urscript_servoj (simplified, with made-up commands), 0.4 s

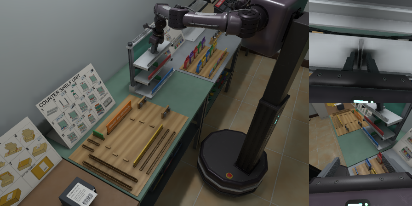R joints 84 82 -111 113 -28 34 45, 417 -186 313, 11 84 -54, 99 -14 0, 110. L joints 89 31 -106 67 -67 -4 141, 630 230 253, 20 5 -98, 24 -97 0, 28. Torso joints 887. Base. Camera -360 1251 1137, 50 -52 -69, -72 -69 0
right: servoj([1.4581, 1.4297, -1.9338, 1.9750, -0.4804, 0.5906, 0.7869])
right: rq_move(0)
left: servoj([1.5473, 0.5402, -1.8509, 1.1688, -1.1648, -0.0694, 2.4623])
left: rq_move(189)
set_torso([0.887])
set_base([0.000, 0.000, 0.0000])

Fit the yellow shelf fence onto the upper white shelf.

right: servoj([1.4584, 1.4321, -1.9338, 1.9775, -0.4809, 0.5899, 0.7860])
left: servoj([1.5636, 0.5571, -1.8407, 1.2039, -1.1869, -0.0757, 2.4755])
set_base([0.000, 0.000, -0.0001])
